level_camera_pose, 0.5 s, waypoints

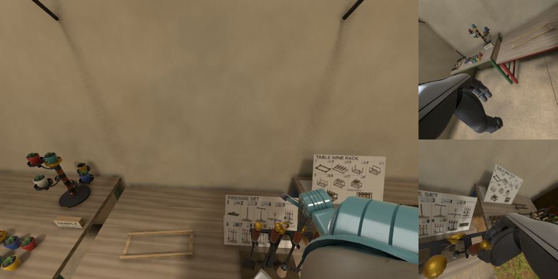R 353 631 370, -15 98 -11, 80 19 57, 18, tips 15 30 124, 21 63 125, 4 63 125. L -373 723 -299, 0 100 0, 65 0 -76, 49, tips 15 -15 124, 21 -79 126, 4 -79 125. Base. Head -41 33. Camera 1706, 0 54 84, 100 0 0
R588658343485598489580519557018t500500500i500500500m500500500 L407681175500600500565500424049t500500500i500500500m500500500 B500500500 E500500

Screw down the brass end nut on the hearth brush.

R589658342481598500598519499002t505534485i500478491m500487495 Lt500501500
